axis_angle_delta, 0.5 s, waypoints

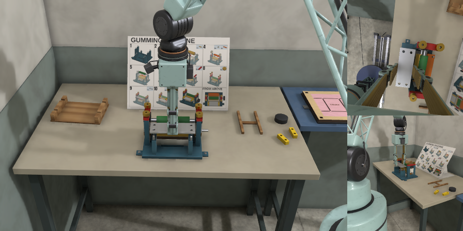R 485 -480 953, -1 0 -100, 0 -100 0, 55. Base. Camera 468 509 1627, 1 -84 -55, -100 -2 1

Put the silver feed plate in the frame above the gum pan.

position: 0.1 0.0 -0.6; rotation: -0.88 -0.48 0.01 0.2; gripper: 4.6
base: 0.0 0.0 0.0
